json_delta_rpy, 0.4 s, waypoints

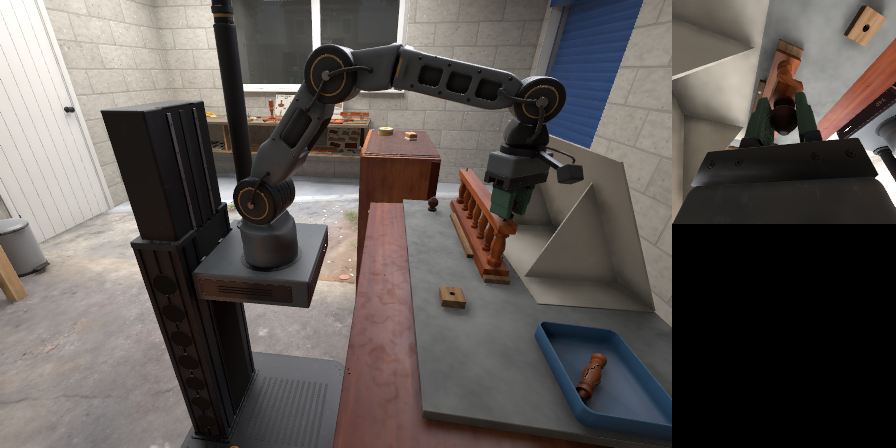R 569 -94 168, 2 0 -100, -87 -50 -2, 28. Base. Camera 316 -665 398, -11 89 -44, 99 13 0

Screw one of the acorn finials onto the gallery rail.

{"arm": {"position": {"x": 0.5, "y": -0.1, "z": -2.9}, "rotation": {"roll": 0.4, "pitch": 0.3, "yaw": -42.4}, "grip": 0.00}}
